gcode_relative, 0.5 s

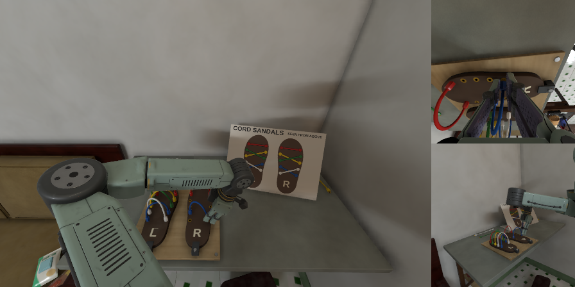R 597 49 58, 4 35 -94, -100 6 -2, 12. Base. Camera 244 6 609, 84 6 -54, 7 -100 0

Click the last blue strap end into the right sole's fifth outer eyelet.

G91 G1 X-0.7 Y-0.7 Z-5.1 A0.0 B0.0 C0.0 S0.0
